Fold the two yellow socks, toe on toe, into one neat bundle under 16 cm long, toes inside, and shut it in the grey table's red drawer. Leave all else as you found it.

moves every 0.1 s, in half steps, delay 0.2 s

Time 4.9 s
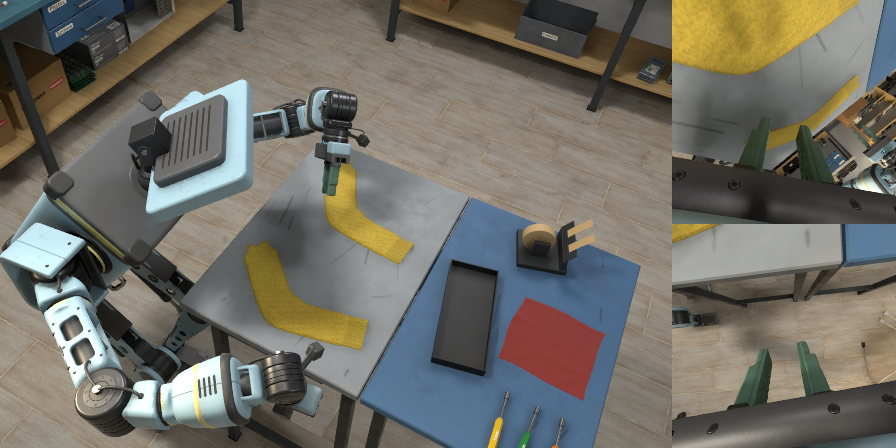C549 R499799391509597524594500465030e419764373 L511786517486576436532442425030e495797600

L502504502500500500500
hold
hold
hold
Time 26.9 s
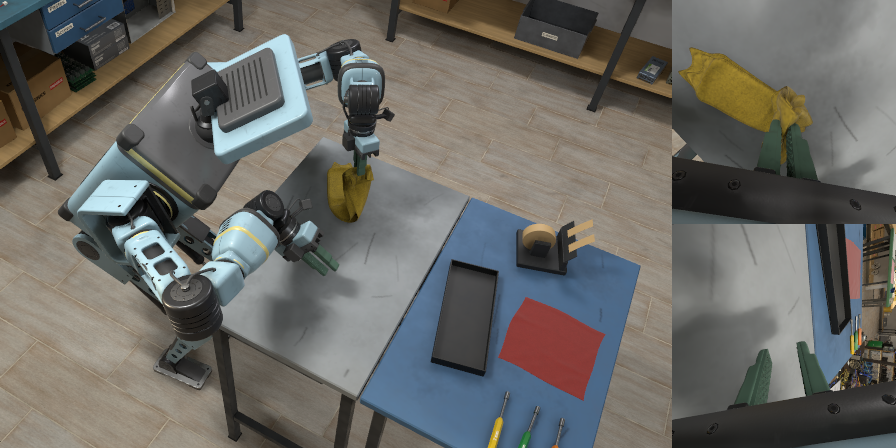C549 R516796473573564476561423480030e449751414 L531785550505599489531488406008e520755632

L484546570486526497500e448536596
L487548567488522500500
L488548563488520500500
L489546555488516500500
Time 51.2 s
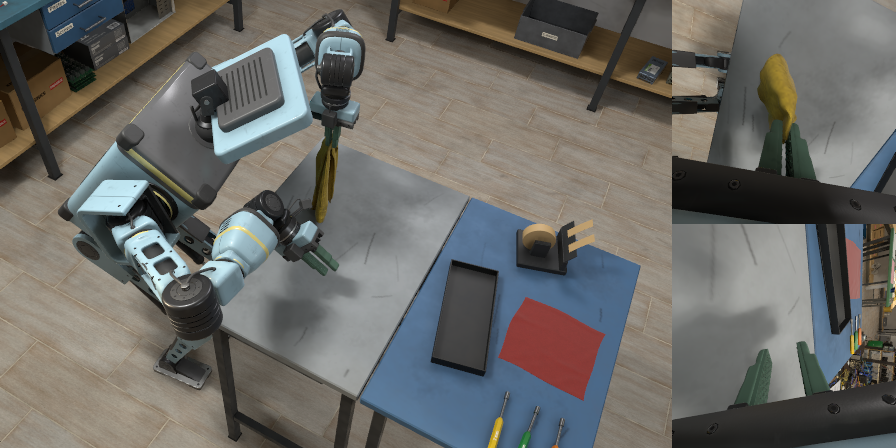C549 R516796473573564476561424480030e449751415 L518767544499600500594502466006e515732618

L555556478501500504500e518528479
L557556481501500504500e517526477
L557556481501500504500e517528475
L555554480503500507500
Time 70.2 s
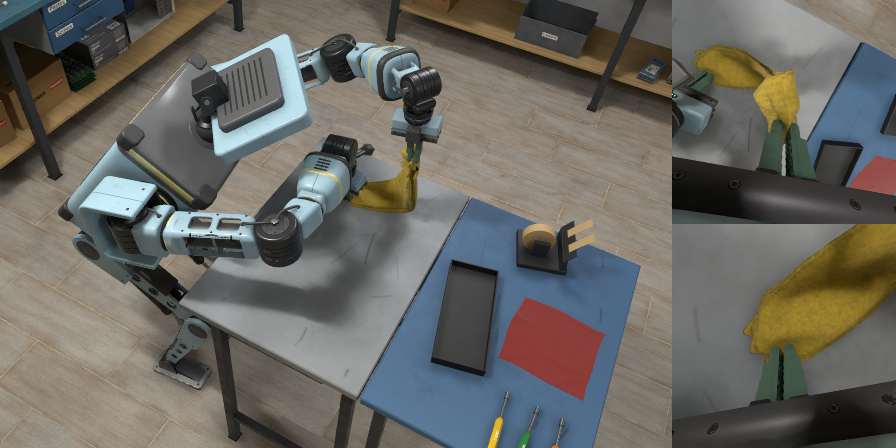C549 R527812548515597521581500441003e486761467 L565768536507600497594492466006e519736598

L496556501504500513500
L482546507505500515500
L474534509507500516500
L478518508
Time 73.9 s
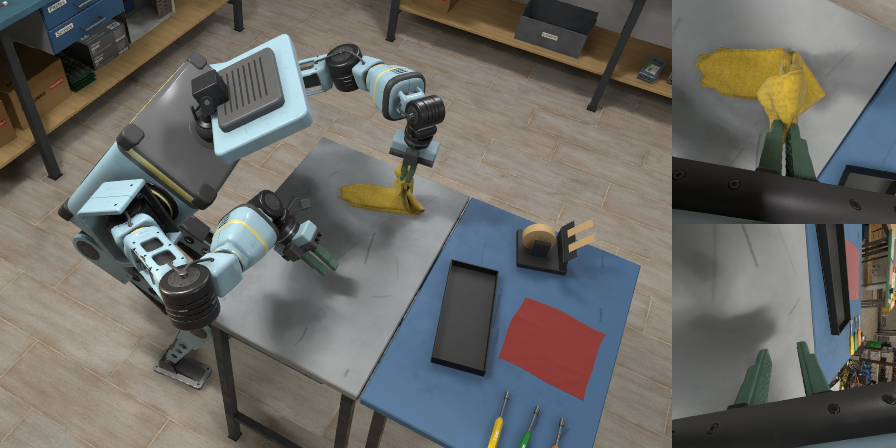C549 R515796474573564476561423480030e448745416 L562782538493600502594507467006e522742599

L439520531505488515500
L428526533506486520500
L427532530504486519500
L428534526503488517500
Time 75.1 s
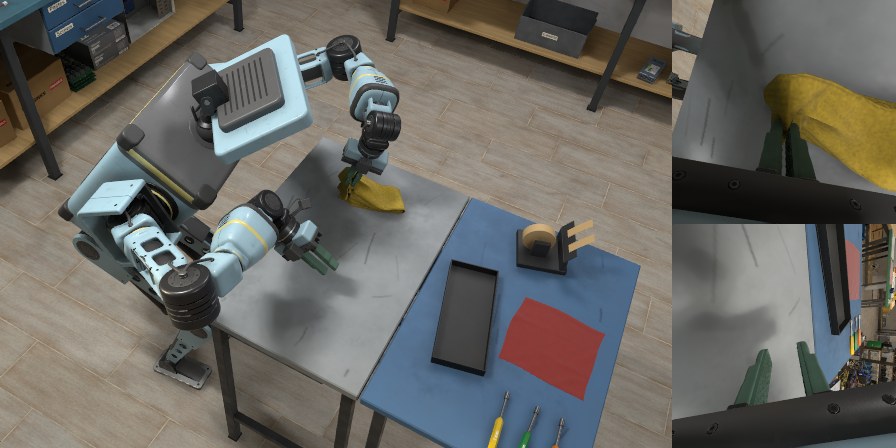C549 R515796474573564476561423480030e448745416 L526802551472596504595529488006e522750623

L513528498496500471500
L513524498495500473500
L506514499497500483500
L502506500
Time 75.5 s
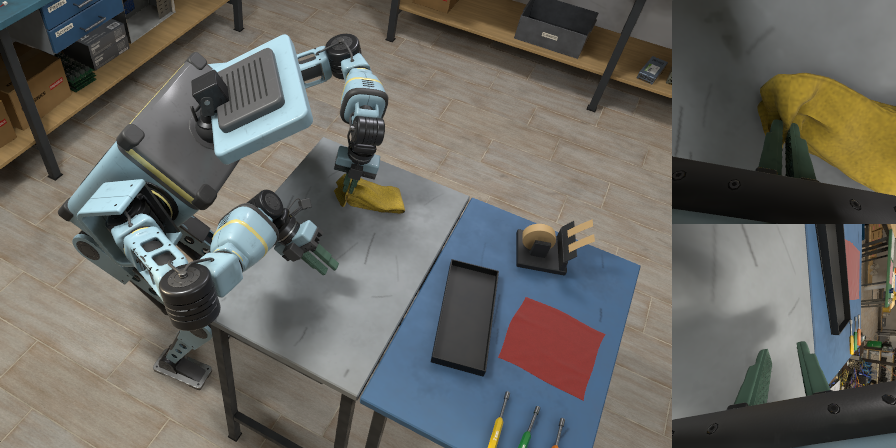C549 R515796474573564476561423480030e448745416 L527810550492600501599508487006e521751626

hold
hold
L491504502501500496540
L481506504500500492540
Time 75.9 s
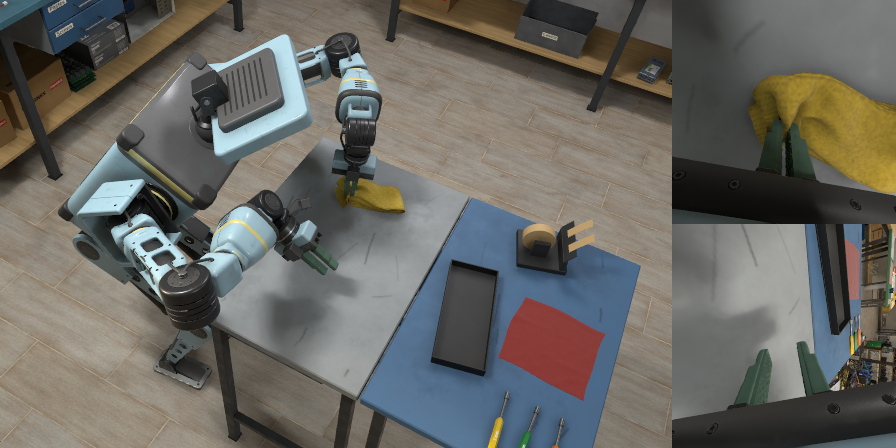C549 R515796474573564476561423480030e449745416 L528810550495600501599505487006e521751627

L477506504499500494540
L475504503499500496540
L477502504500500498531e495488505
L479500502e496486501
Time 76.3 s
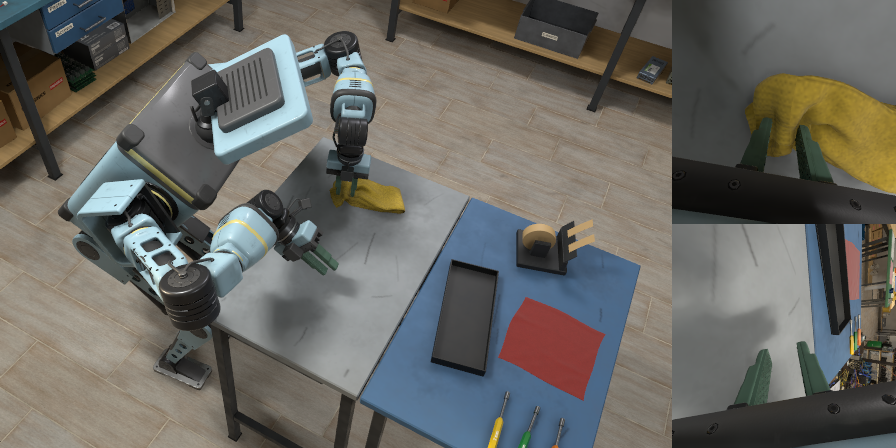C549 R515796474573564476561423480030e449745416 L523811551500600500599500487049e520750628

L484488501e496488499
L490476500e498494502
L494464501e494484501
R500500500 L502456500e493482503
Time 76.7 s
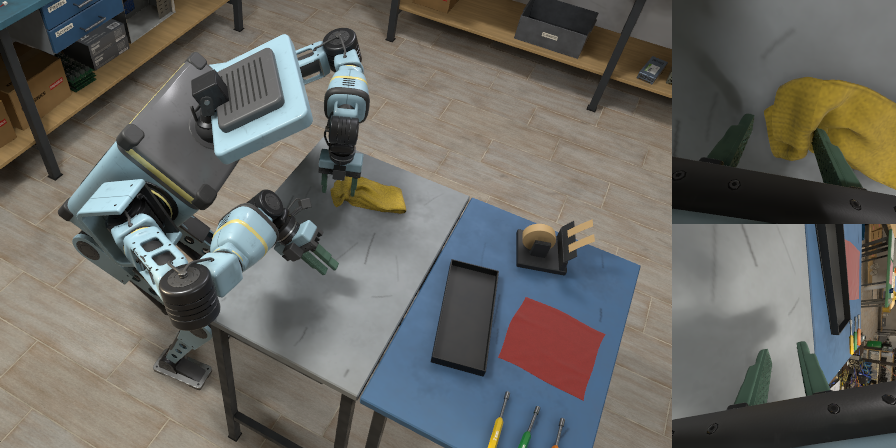C549 R515796474573564476561423480030e449745416 L520809551500600500599500487066e519748628

L522452500e494484501
L547458501500502500500
L565474501500504500500
L573490502500504500500
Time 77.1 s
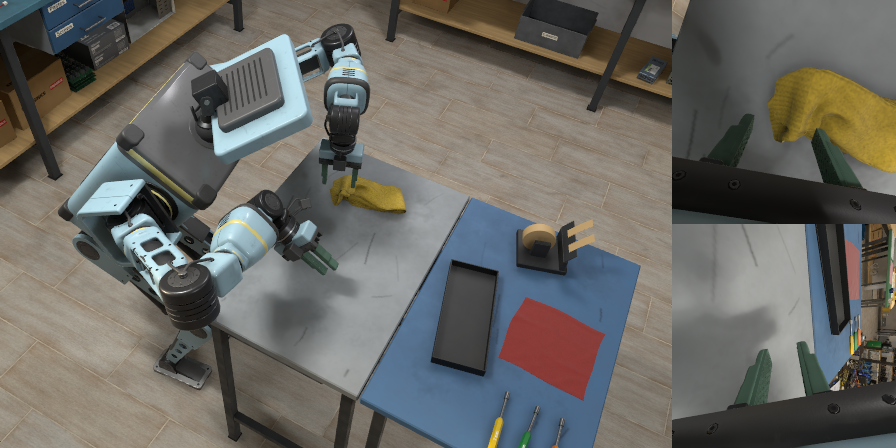C549 R515796474573564476561423480030e449745416 L524799552500600500599500486066e518744629

L565500503
L549502501500502498500
L526502501
L510500500
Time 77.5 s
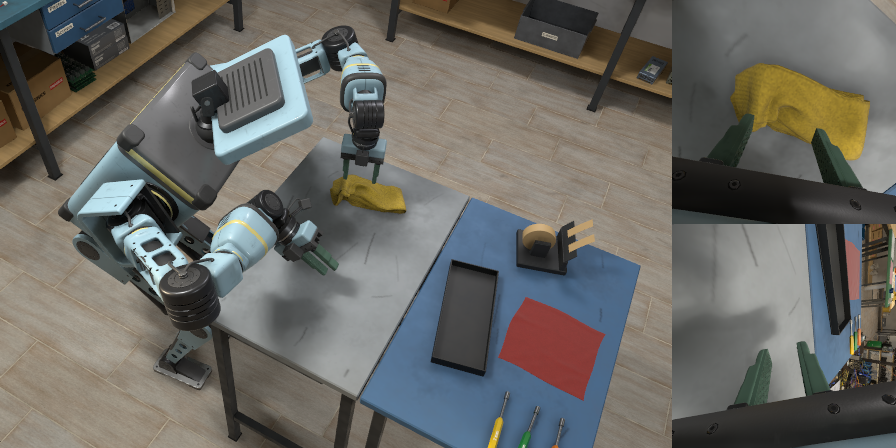C549 R515796474573564476561423480030e449745416 L537798552499600500599501484066e519746627

L502498500500500500500
hold
L502502500
L513516498500504500500
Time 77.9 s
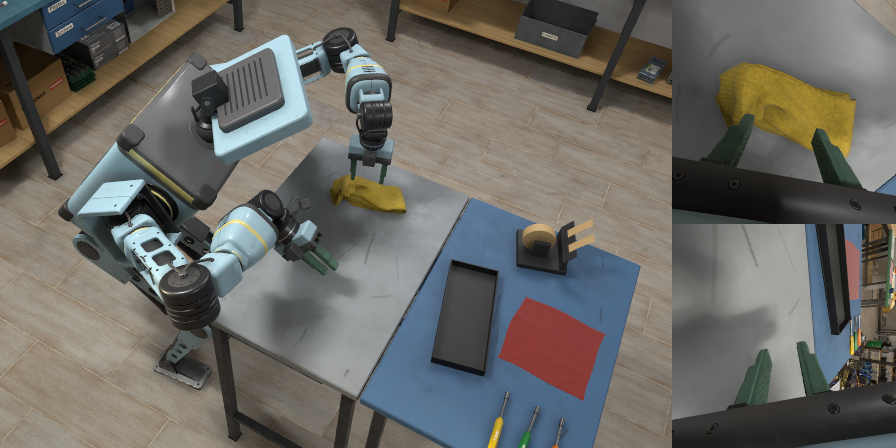C549 R515796474573564476561423480030e449745416 L539798552500600500599500484066e519747626

L525530499500510500500
L527540499500510500500e507516495
L520540500498508500500e504512499
L504534501
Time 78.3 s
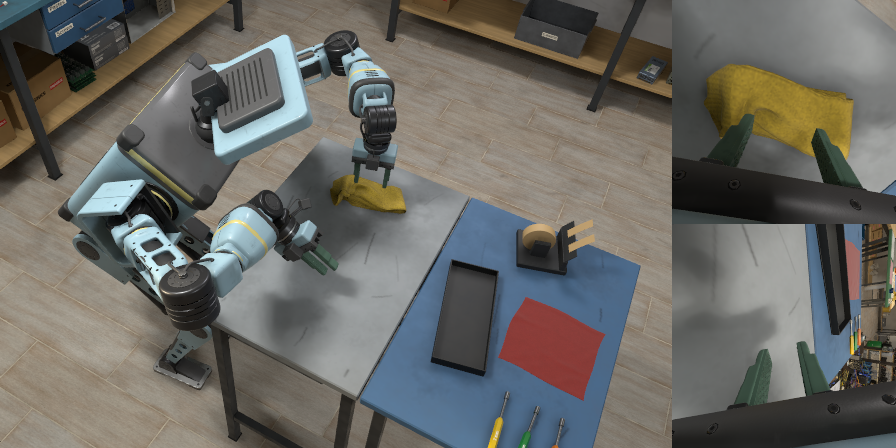C549 R515796474573564476561423480030e448745416 L544804552500600500598500478066e521749626

L491528502500502500500
L483518505
L481512504
L483514503
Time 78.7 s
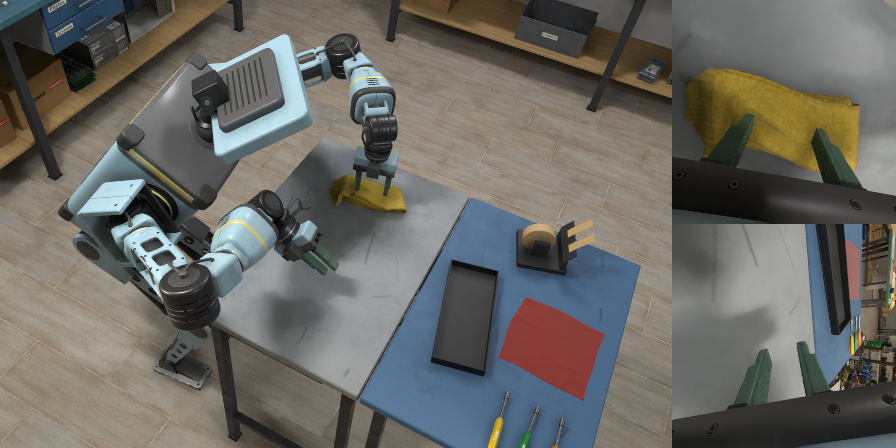C549 R515796474573564476561423480030e449745416 L542810552500600500597500476066e521751627

L489516502
L496512501
hold
hold
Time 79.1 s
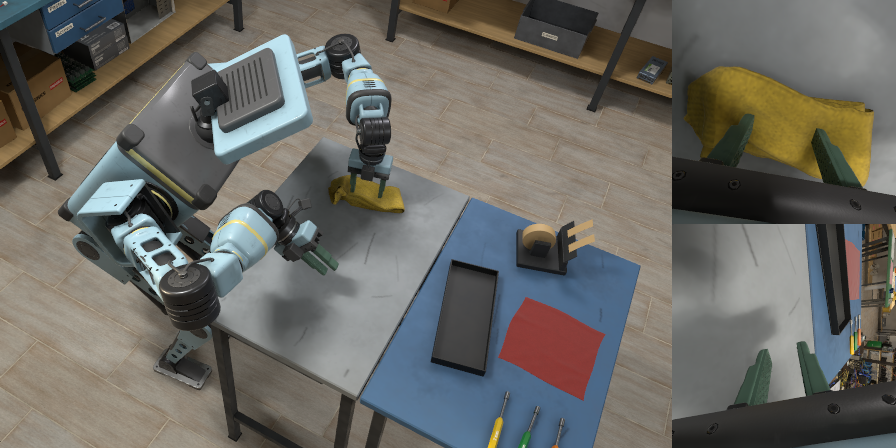C549 R515796474573564476561423480030e449745416 L540812553500600500597500476066e521752628

L500504500500500500490
L502506500500500500490
L504506501500500500490
L504504501500500500490
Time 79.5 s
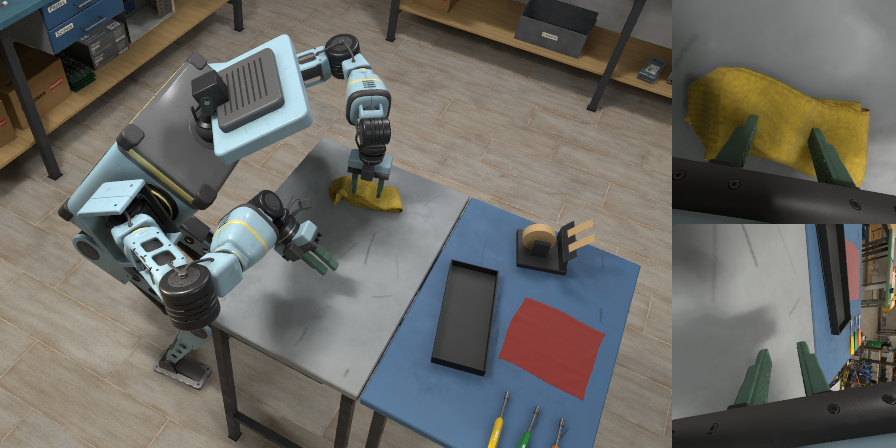C549 R515796474573564476561423480030e449745416 L540812553500600500597500476056e521752628

L504504501500500500490
L504504499502500500490
L502504498502500500490
L502506498500500500490
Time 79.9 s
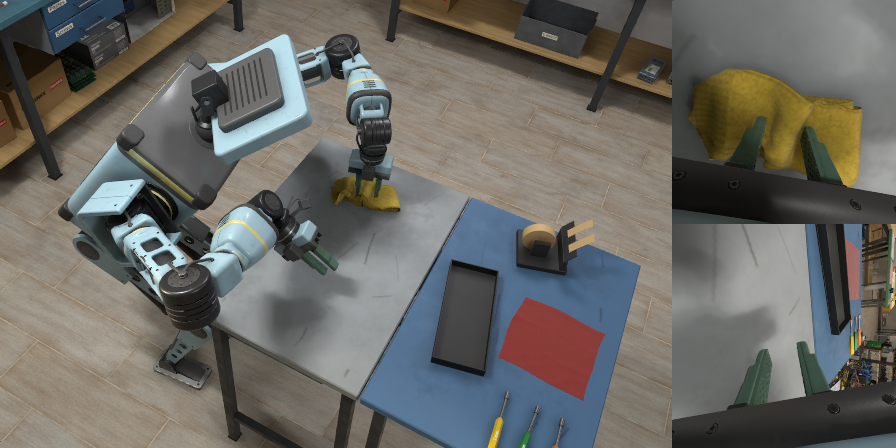C549 R515796474573564476561423480030e449745416 L541812552500600500597500476032e521753627

L504506501500500500490
L504504501500500500490
L502506500500500500490
L502506500500500500490
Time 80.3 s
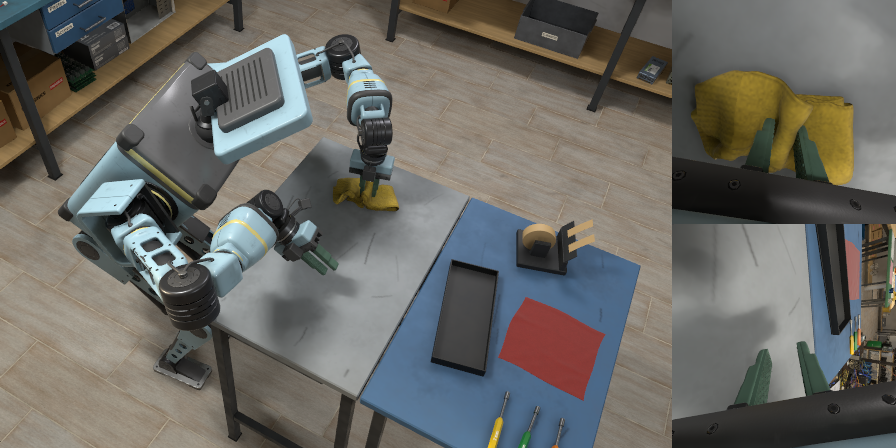C549 R515796474573564476561423480030e449745416 L541812552500600500597500476020e521753627

L504506499500500500492
L504506499500500502493
L504506499500500500494
L504506499500500500494
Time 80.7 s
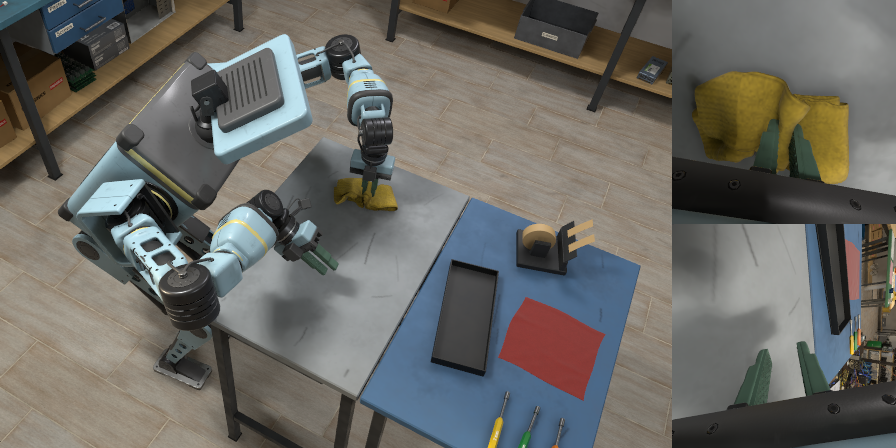C549 R515796474573564476561423480030e449745416 L541812552500600500597500477012e521753627

L504506499500500500494
hold
L504502501
L504496501
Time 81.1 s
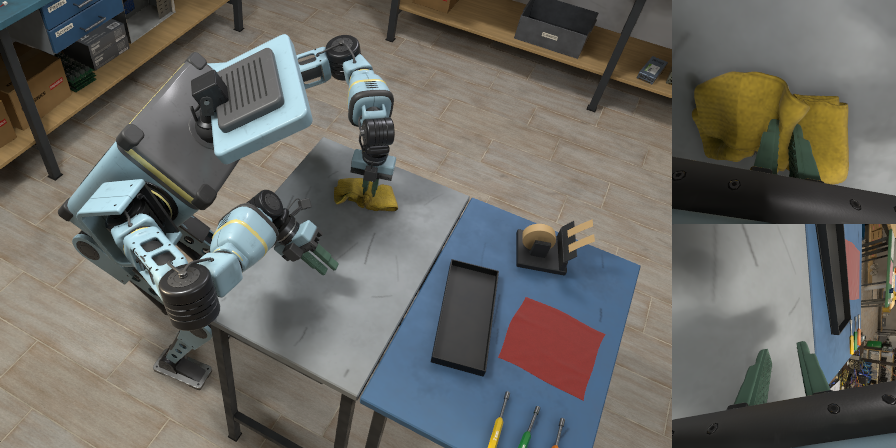C549 R515796474573564476561423480030e449745416 L542812552499600500597500477012e521753627

L504484501
L502474500
L500470500
L498474498
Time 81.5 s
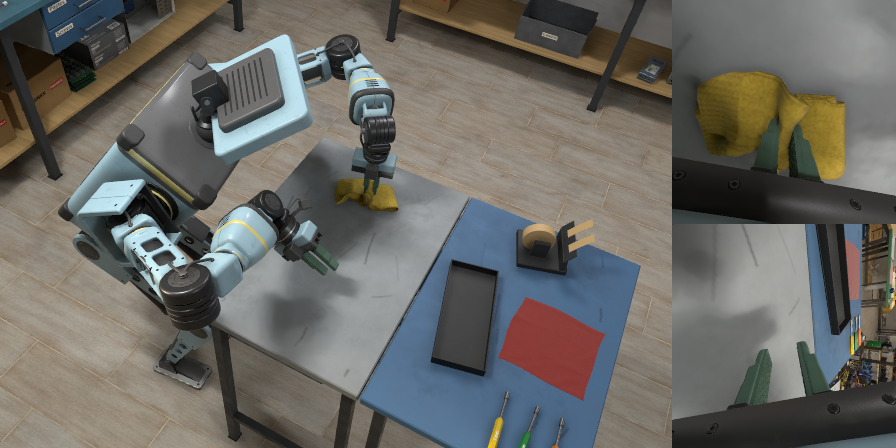C549 R515796474573564476561423480030e449745416 L542808552500600500597500477012e521752627

L500484500
L500494500
hold
hold
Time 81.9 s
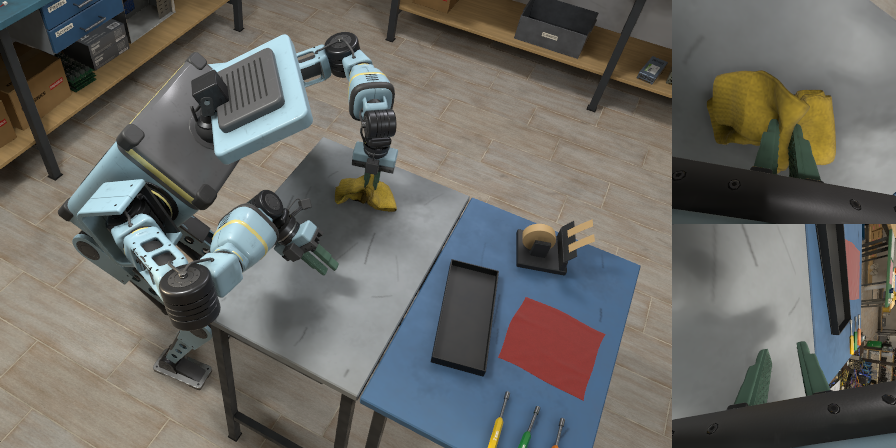C549 R515796474573564476561423480030e449745416 L542805552500600500597500477012e521750627

L500478500
L500456500500504500500
L498442500500516498500e493472493
L494440499502532498500e491468492
L490448498502546500500
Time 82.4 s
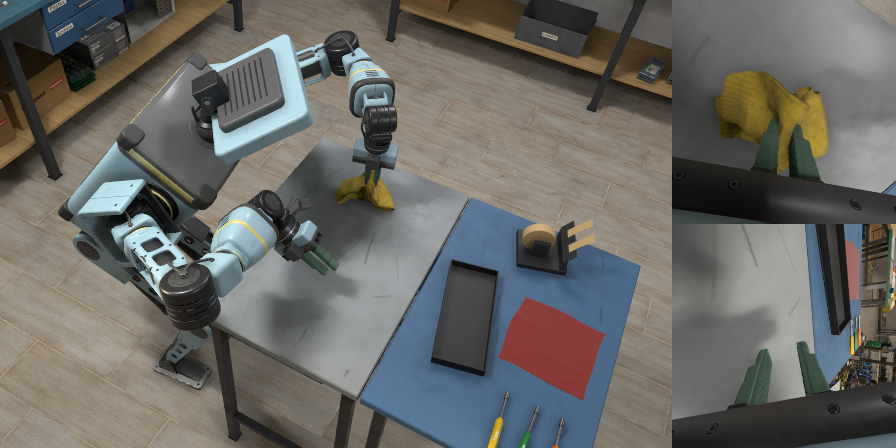C549 R515796474573564476561423480030e449745416 L542799552500600500597500474012e520747626

L490462498500556500500
L492472498500562500500
L490476498500562500500
L491478496500562500500
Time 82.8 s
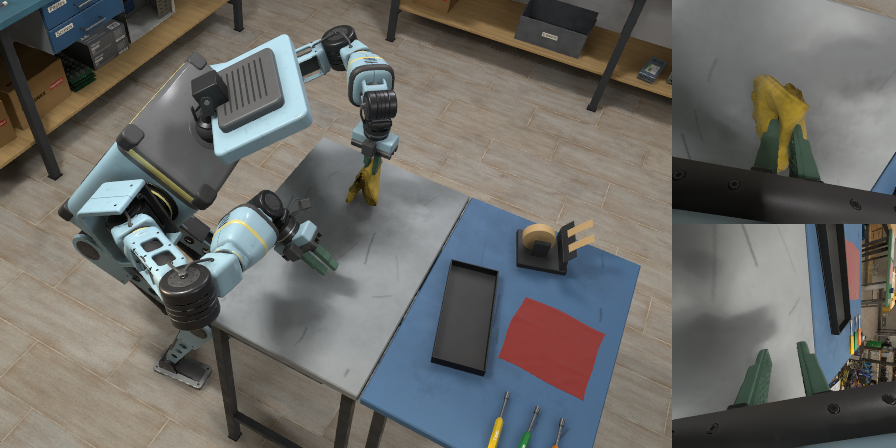C549 R515796474573564476561423480030e449745416 L540789552500600500582500442011e519744625

L490480498500562500500e498494498
L490482498500562500500
L490480498500562500500
L490482498500562500500
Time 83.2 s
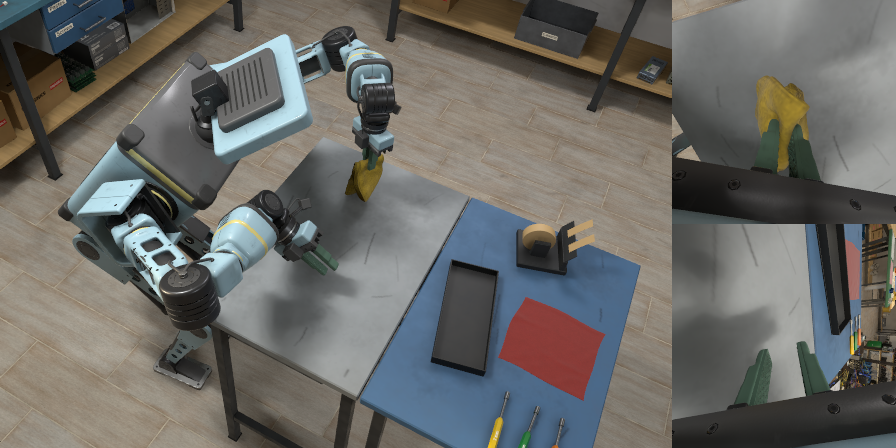C549 R515796474573564476561423480030e449745416 L538783551500600500542500409011e519744625

L490482498500562500500
L488482498500562500500
L490482498500560500500e499494494
L492484498500552500500
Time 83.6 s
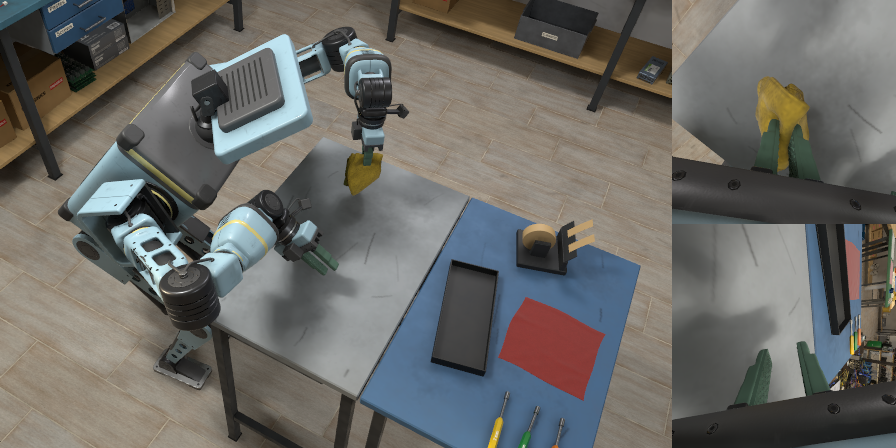C549 R515796474573564476561423480030e449745416 L536780551500600500503500400011e520744624

L494488499500540500500
L496494499500524500500
hold
hold
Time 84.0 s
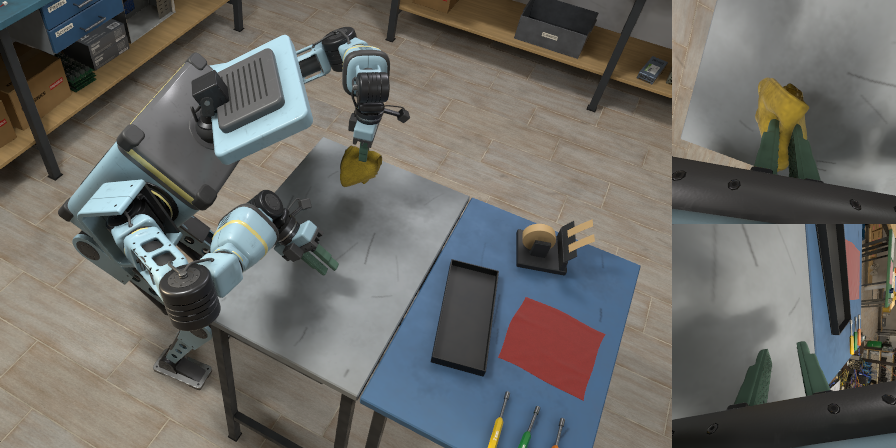C549 R515796474573564476561423480030e449745416 L535777550500600500469500405011e520744623

hold
hold
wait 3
B495501499
B486501497
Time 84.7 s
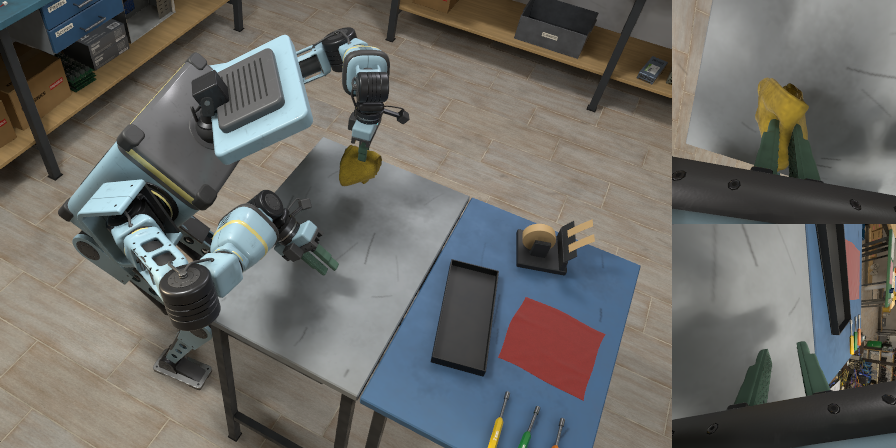C549 R515796474573564476561423480030e448745416 L535777550500600500468500405011e520744623

B475501493
L494496501 B465501491
B456501488
B448501486
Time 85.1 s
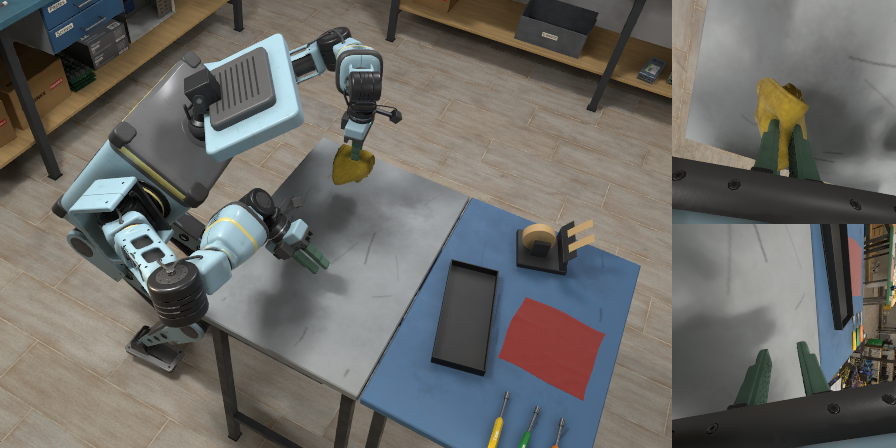C549 R506796475573564475560423479030e437745419 L526777551499600500467500406011e512744624

B442502484
B437502484
B434503483
B432503482
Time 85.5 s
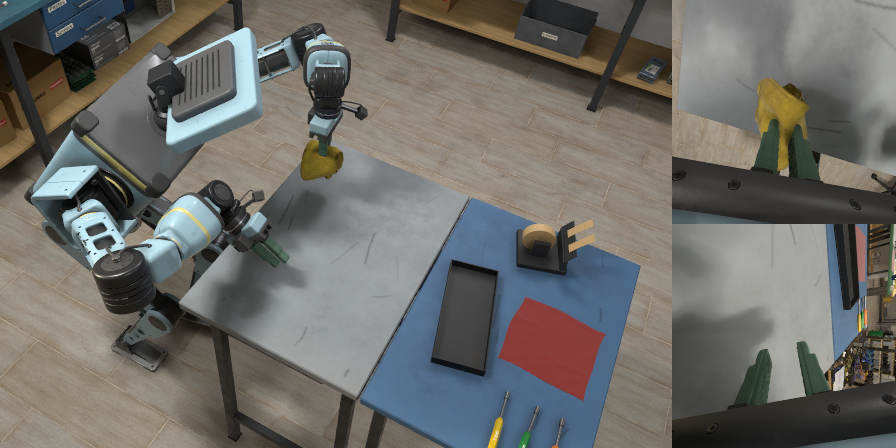C549 R479796479571564471559423476030e409745426 L503777555500600500462500407011e492744628

B433503482
B435502483
B439502484
B445502485
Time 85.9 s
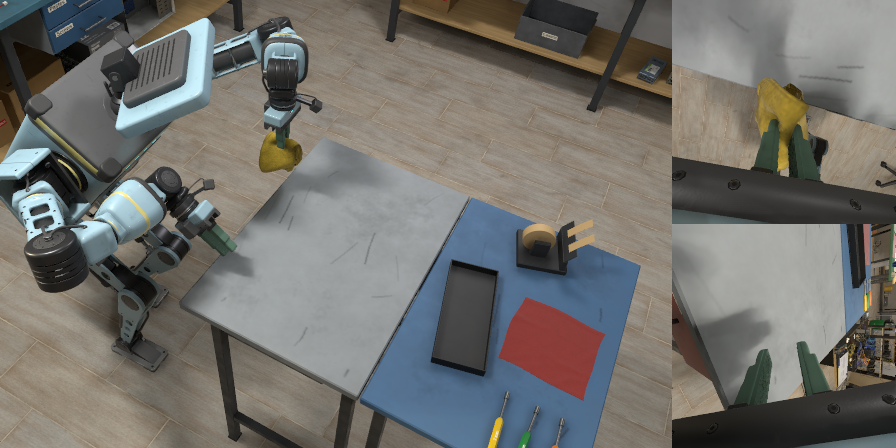C549 R444796487570564467558423473030e375745437 L473777561500600500457500410011e469744634

B452501487
B460501489
B469501492
B479501495
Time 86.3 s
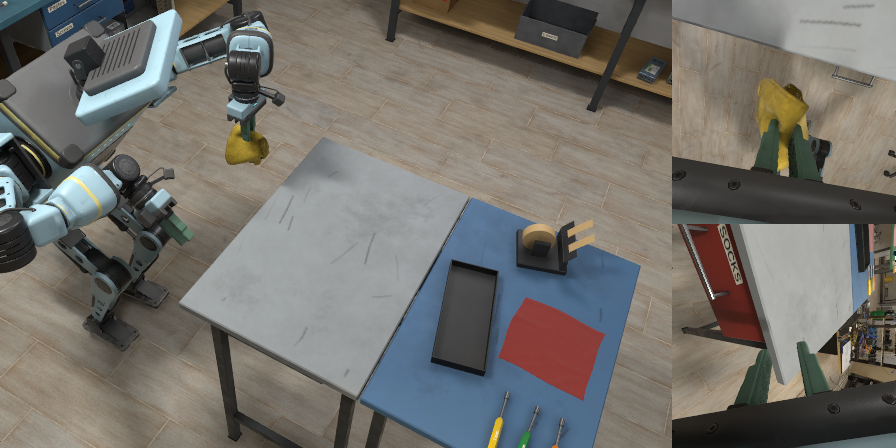C549 R425796492569564465557423471030e350745446 L456777565500600500454500411011e453744639

B490500497
hold
hold
hold
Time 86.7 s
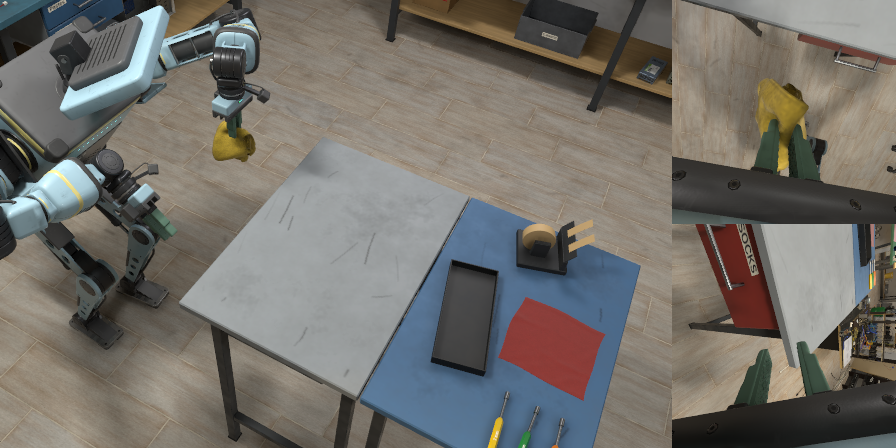C549 R419796494568564464556423470030e344745448 L451777566500600500453500412011e448744640

hold
hold
hold
hold
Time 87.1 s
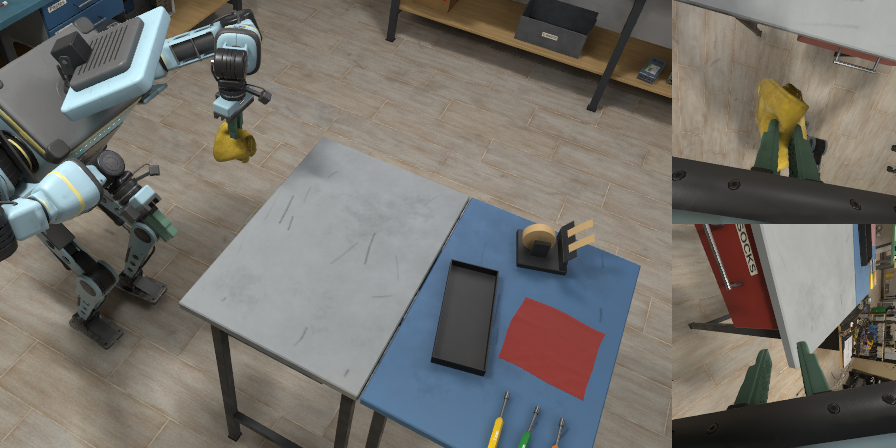C549 R420796494568564464557423470030e344745448 L451777566500600500453500412011e448744640

hold
hold
hold
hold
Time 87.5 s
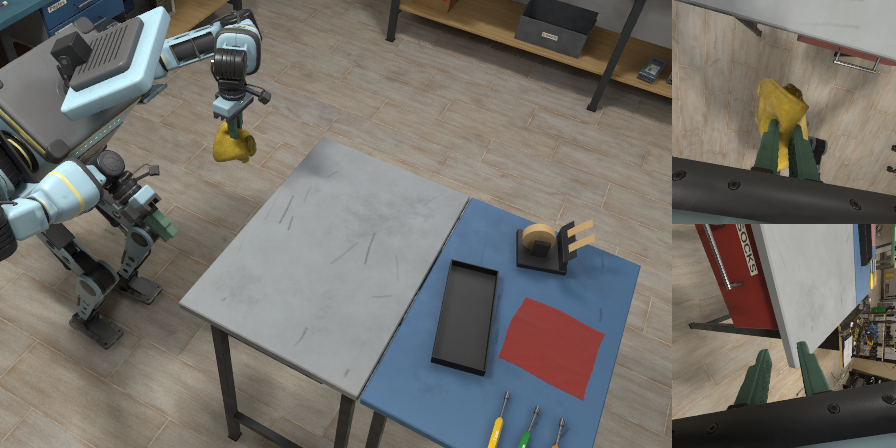C549 R419796494568564464557423470030e344745448 L451777566500600500453500412011e448744640

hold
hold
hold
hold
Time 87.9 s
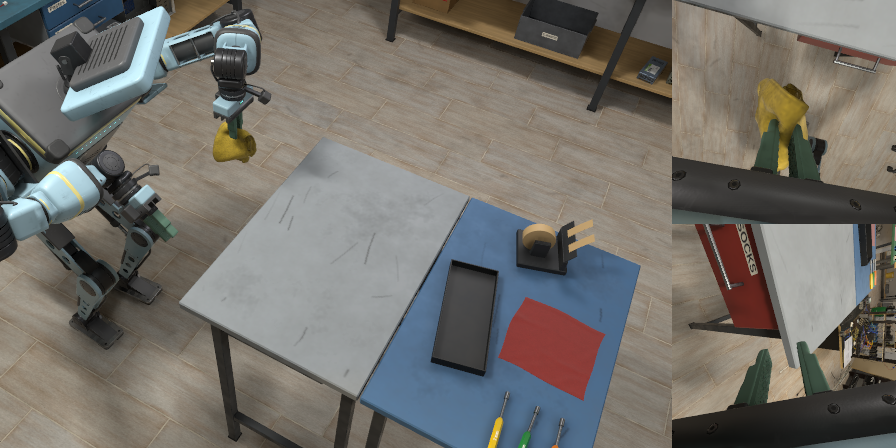C549 R419796494568564464557423470030e344745448 L451777566500600500453500412011e448744640

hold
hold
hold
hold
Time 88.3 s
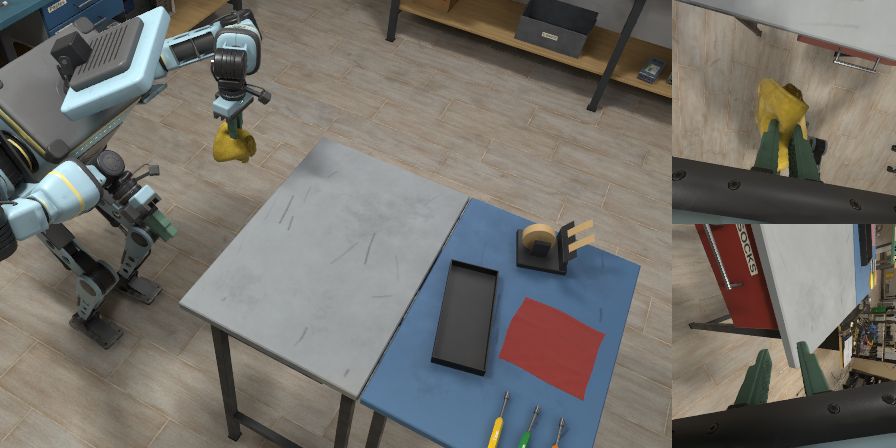C549 R419796494568564464557423470030e344745448 L451777566500600500453500412011e448744640

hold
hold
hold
R508516516
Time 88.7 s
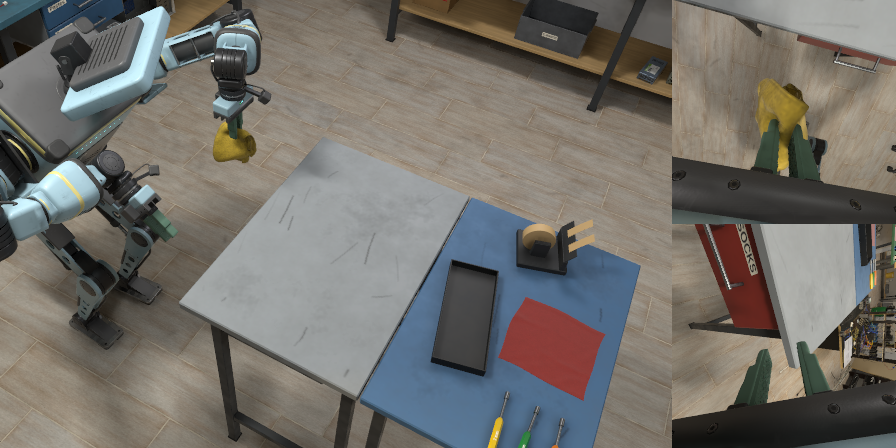C549 R419796494568564464557423470030e344745448 L451777566500600500453500412011e448744640

R517534536
R528552559
R536566573e598526557
R538574579e600536565
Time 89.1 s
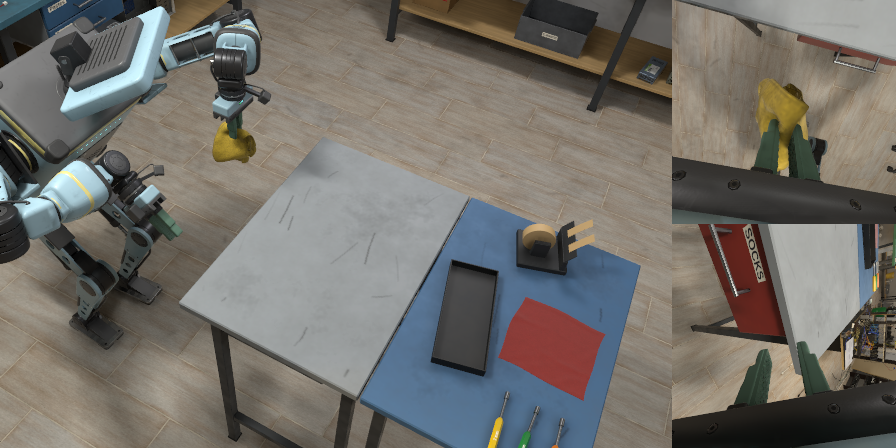C549 R424804503568564464557423470030e354748453 L451777566500600500453500412011e448744640

R540574579e594544571
R540574575e580548568
R542574563e566550566
R549570537
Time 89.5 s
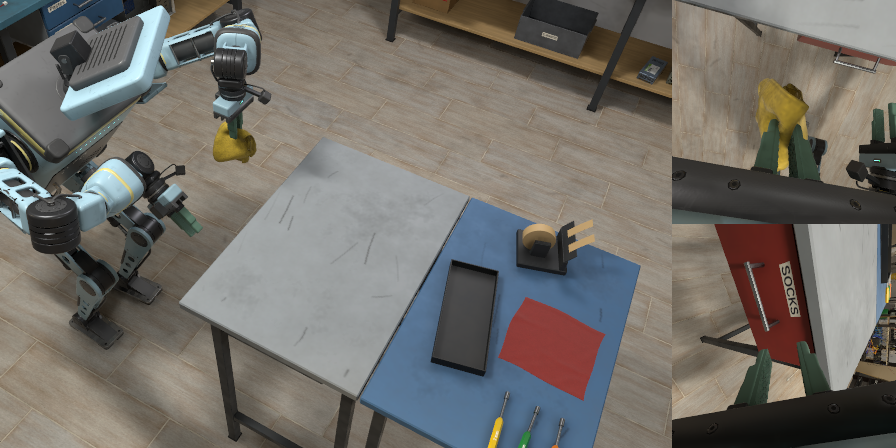C549 R431818518568564464557423470030e374756467 L451777566500600500453500412011e448744640

R554564509
R548552489
R538538483
R520518489
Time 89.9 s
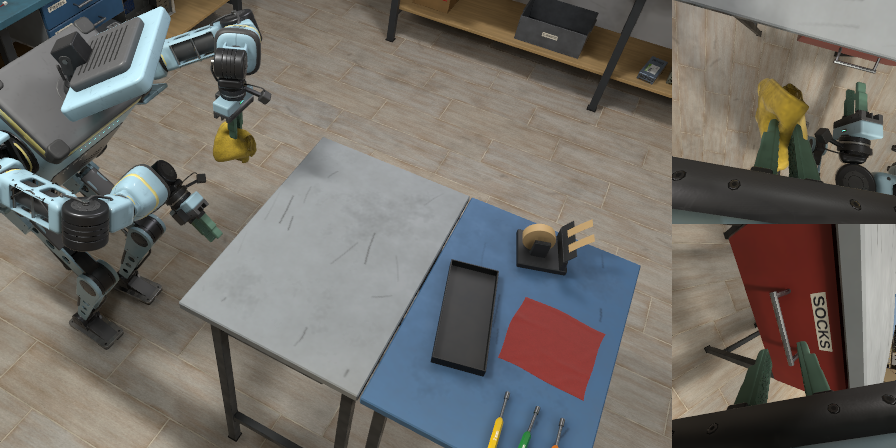C549 R442832522568564464557423470030e381766475 L451777566500600500453500412011e448744640

R506506496
hold
hold
hold
hold
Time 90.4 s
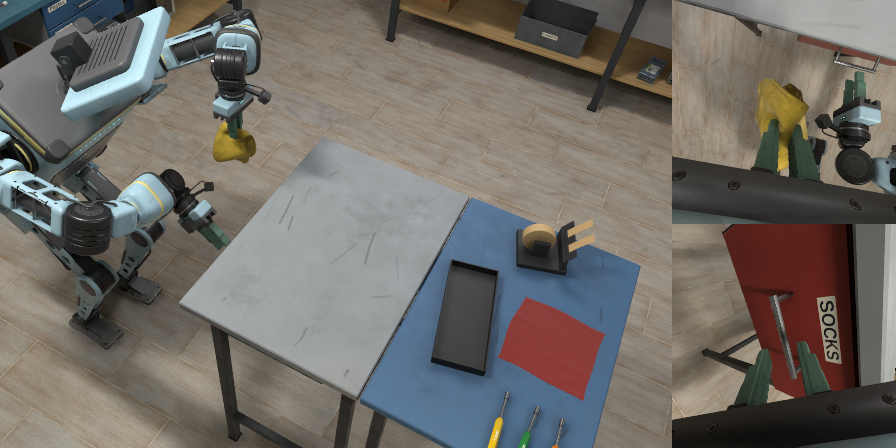C549 R445835520568564464557423470030e381768474 L451777566500600500453500412011e448744640

R508508494
R518518487
R526524483500500502500
R528526483
R526526485
